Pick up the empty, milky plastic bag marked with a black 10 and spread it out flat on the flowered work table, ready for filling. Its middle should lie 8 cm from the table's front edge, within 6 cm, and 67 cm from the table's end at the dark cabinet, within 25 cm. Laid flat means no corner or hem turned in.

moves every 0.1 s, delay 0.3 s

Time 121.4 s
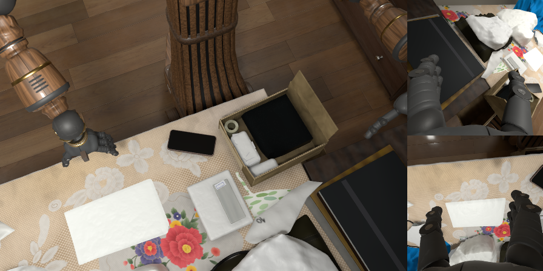C570 R411825357500600500593500537126t500425645i523574647m500574647r477574647e375718417 L629802359466559427406476524126t500576645i523426647m500426647r477426647e612783478

hold
R500502500e500503500 L500502500
R500509500e500510500 L500509500e500510500
R500518500e499521502 L500517501e500517500
R500523500e499538509 L500523500e499522501
R500525499e499547514 L500525500e499521500
R500524500e500538509 L500523500e499521500
R500520501e500520500 L500520501e500520500
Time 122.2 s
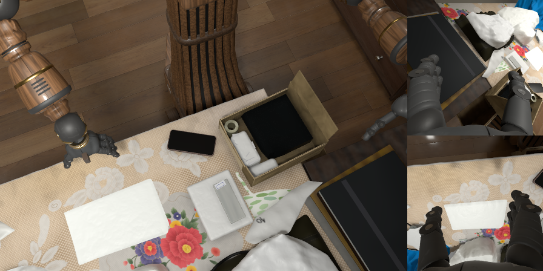C570 R411832357500600500593500537126t500425645i523574647m500574647r477574647e375728419 L629809359466559427406476524126t500576645i523426647m500426647r477426647e612789478

R500513500e501491485 L500513500e501519500
Re502482483 L500505500e502511500
R501500500
hold
hold
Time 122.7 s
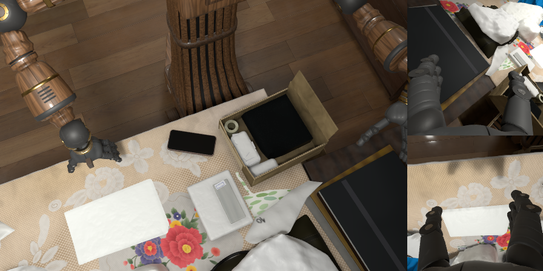C570 R411841357500600500593500537126t500425645i523574647m500574647r477574647e375734417 L629818359466559427406476524126t500576645i523426647m500426647r477426647e612799478

hold
hold
Ri500506498r500506498 L501501500
Ri500516492r500516492
Ri500516491r500516491
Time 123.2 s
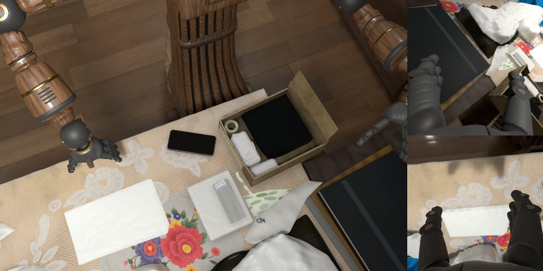C570 R411841357500600500593500537126t500425645i523574647m500574647r477574647e375734417 L629818359466559427406476524126t500576645i523426647m500426647r477426647e612799478

Ri500523485r500523485
Ri500516489r500516489
Ri500512491r500512491
hold
hold
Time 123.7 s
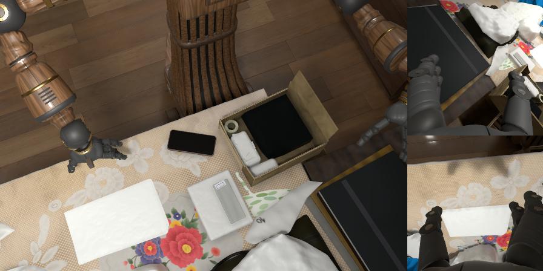C570 R411841357500600500593500537126t500424645i523598633m500574647r477598633e375734417 L629818359466559427406476524126t500576645i523426647m500426647r477426647e612799478

R502500499t500502500m500499500
R505500497499500499500t500506502i500499501m500491503r500499501
R509500494499500497500t500503500i500500499m500497500r500500499
R512500492499500497500t500504499i500500499m500496499r500500499
R517501489498500496500t500503499i500501499r500501499
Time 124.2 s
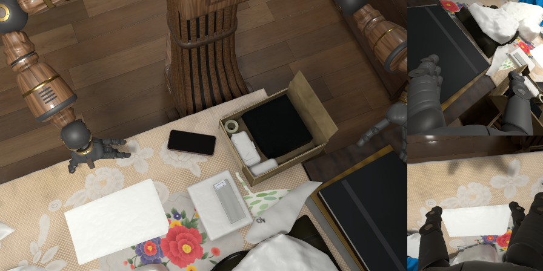C570 R412841356500600500593500537126t500425645i523603629m500573647r477603629e375737419 L629818359466559427406476524126t500576645i523426647m500426647r477426647e612799478

R522501486498500495500t500503499m500498499
R527501483498500494500t500503500m500496500
R531502480497500493500t500504500m500495500
R534502478496501492500t500504500m500495500
R538502477496501491500t500507500m500495500
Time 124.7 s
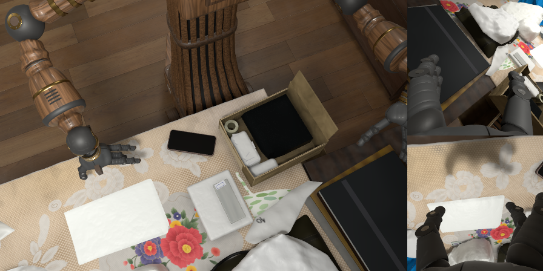C570 R423841349510599497592492538117t500432645i523603628m500566647r477603628e381763425 L629818359466559427406476524126t500576645i523426647m500426647r477426647e612799478

R542502476496500491500t500503500m500495500
R545502475496500490500t500506500m500495500
R547503474496500490500t500503500m500495500
R549504474496501490500t500506500m500495500
R550503475496501489500t500507500m500495500
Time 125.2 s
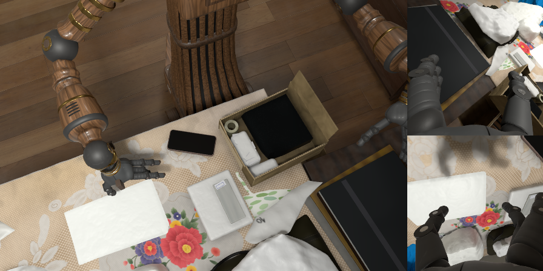C570 R446843336527596490590478538103t500438645i523603629m500558647r477603629e399785422 L629818359466559427406476524126t500576645i523426647m500426647r477426647e612799478

R550503475496500489500m500495500
R550504476496500490500t500507500m500495500
R551505478496501490500t500502500i500498502m500491500r500498502
R551506479496501491500t500512501i500494505m500477499r500494505
R552506480496501491500t500503500i500499500m500495500r500499500
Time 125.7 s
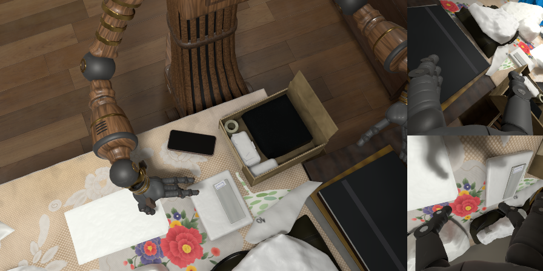C570 R474845322545588485584463539088t500446645i523603629m500551647r477603629e424798413 L629818359466559427406476524126t500576645i523426647m500426647r477426647e612799478

R552507481496500491500t500503500i500501499m500497500r500501499
R551509484497500491500t500507499i500499500m500490499r500499500
R547510487497501493500t500500499i500502498m500501500r500502498
R541510490498501495500t500506499m500499500
R530508494499501497500t500503499i500503498r500503498
